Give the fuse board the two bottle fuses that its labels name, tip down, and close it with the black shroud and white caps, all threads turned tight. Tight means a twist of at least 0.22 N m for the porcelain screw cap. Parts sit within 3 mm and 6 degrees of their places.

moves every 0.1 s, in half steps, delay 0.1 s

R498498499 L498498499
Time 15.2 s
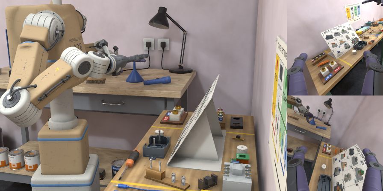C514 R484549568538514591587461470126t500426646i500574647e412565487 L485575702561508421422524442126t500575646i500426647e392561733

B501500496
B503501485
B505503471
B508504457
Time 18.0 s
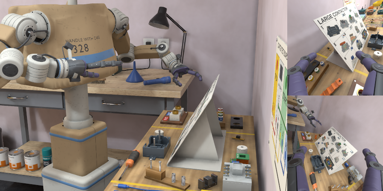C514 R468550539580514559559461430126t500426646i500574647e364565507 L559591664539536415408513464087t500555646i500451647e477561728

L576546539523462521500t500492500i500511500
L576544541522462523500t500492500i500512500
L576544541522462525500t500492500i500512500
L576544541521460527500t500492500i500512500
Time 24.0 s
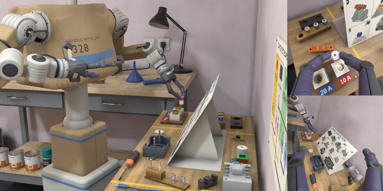C514 R468550539580514559559461430126t500426646i500574647e364565507 L544608667551574457436500423016t500517645i500484646e463564726

L465522506499500502500
L473530507
L484532504
L493530502
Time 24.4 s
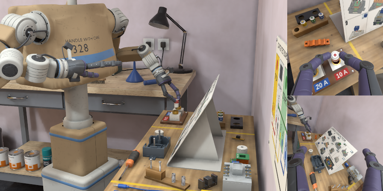C514 R467550539580514559559461430126t500426646i500574647e364565507 L537613668550575457436499423016t500517645i500484646e453566722

L498530499
L500528500
L500528500
L500526500
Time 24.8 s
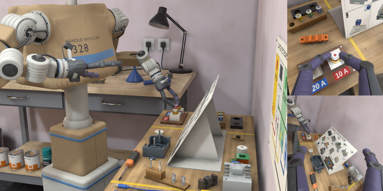C514 R467550539580514559559461430126t500426646i500574647e364565507 L537619668550575457436499423016t500517645i500484646e451568719

L498516501
L498504501
hold
hold
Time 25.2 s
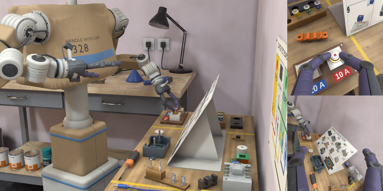C514 R467550539580514559559461430126t500426646i500574647e364565507 L537623668551575457436499423016t500517645i500484646e450570717

Lt500495499i500508498
Lt500500501i500501500
Lt500502500i500498500
L499496502t500504500i500496500
L494482507t500509500i500491500
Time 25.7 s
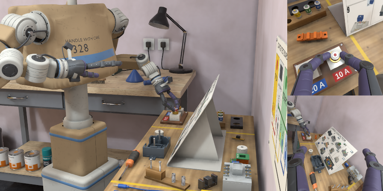C514 R467550539580514559559461430126t500426646i500574647e364565507 L536623668550575457436499423019t500518646i500482647e450570717

L491466510i500491500
L501466504500504500500i500494500
L518476495500510500500
L547492481500514500500
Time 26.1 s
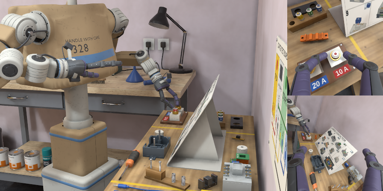C514 R467549539580514559559461430126t500426646i500574647e364565507 L536618669550575456434499425037t500527646i500474646e453567722

L574504469500518500500
L590506462500522500500
L595504459500524500500
L599494462500526500500
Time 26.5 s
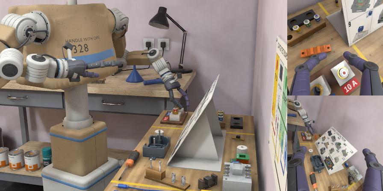C514 R467550539580514559559461429126t500426646i500574647e364565507 L550618663544575450426499433037t500527646i500473647e471568722

L597484468501524498500
L600474471501524498500
L595468476500524500500
L583474479500520500500
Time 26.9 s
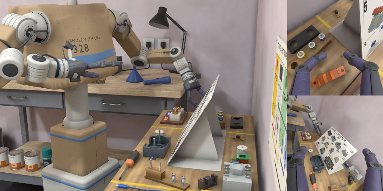C514 R468550539580514559559461430126t500426646i500574647e364565507 L571617656535575444415500447037t500527646i500473647e498564717

L564488479501516498500
L539502482501512498500
L523510486
L507508492500502500500
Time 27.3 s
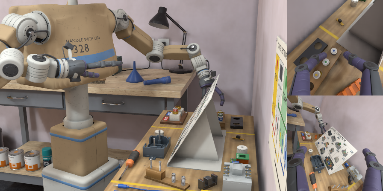C514 R468550539580514559559461430126t500426646i500574647e364565507 L585615652527575440409500459037t500527646i500473647e515558708

hold
hold
L502516494t500499500i500501500
L504534487t500496499i500506499
